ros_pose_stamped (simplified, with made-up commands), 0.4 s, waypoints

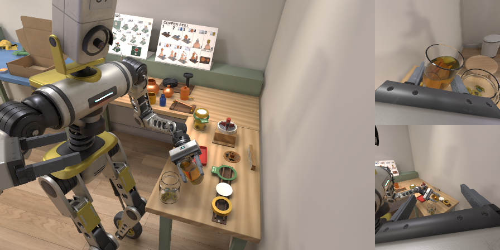R 258 -247 415, 44 89 -7, 88 -42 23, 110. L 416 76 128, 69 -66 -30, -70 -51 -50, 56. Base. Camera 616 -461 735, -34 75 -57, 88 46 9
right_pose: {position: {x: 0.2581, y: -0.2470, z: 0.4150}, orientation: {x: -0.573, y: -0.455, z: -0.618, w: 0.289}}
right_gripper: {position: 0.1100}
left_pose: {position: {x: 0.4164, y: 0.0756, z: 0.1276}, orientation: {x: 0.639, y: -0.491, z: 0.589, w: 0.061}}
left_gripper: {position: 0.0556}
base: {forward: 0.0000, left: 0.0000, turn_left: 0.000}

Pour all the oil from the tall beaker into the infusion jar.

right_pose: {position: {x: 0.2580, y: -0.2470, z: 0.4150}, orientation: {x: -0.573, y: -0.455, z: -0.618, w: 0.289}}
left_pose: {position: {x: 0.4151, y: 0.0756, z: 0.1304}, orientation: {x: 0.619, y: -0.507, z: 0.599, w: 0.028}}
left_gripper: {position: 0.0475}
base: {forward: -0.0002, left: -0.0001, turn_left: 0.000}
